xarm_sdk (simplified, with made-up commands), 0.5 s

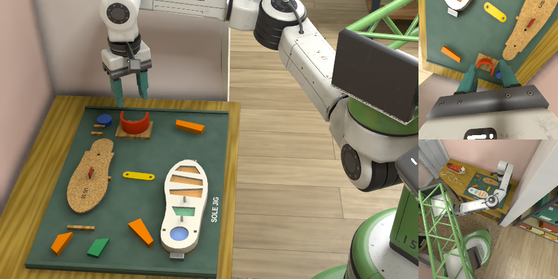R 472 -549 155, 0 1 -100, 97 -23 0, 49. Base. Camera 1080 375 939, -52 -57 -64, -73 68 -1
arm.set_servo_cartesian([471.8, -548.8, 155.2, 180.0, -0.5, 76.8])
arm.set_gripper_position(440)
base.move(0.0, 0.0, 0.0)

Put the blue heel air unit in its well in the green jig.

arm.set_servo_cartesian([463.6, -653.1, 129.6, 179.9, -0.2, 49.1])
base.move(0.3, 0.0, 0.0)
